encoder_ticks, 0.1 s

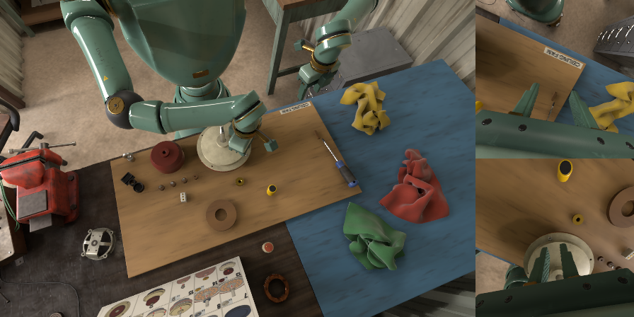R joints 81 1 -78 77 110 -120 -109, 490 46 136, 1 0 -100, 68 -73 1, 20. L joints 70 70 -63 128 122 -118 -75, 385 307 172, -1 0 -100, -17 98 0, 54. Torso joints 292. Base. Camera 770 -78 801, -36 13 -93, 34 94 0
2969,2064,1166,2929,3295,686,804,20,2845,2842,1330,3502,3432,708,1195,54,292,0,0,2048

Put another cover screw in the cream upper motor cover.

2979,2167,1160,3025,3333,687,904,24,2845,2841,1330,3502,3432,708,1195,54,292,0,0,2048
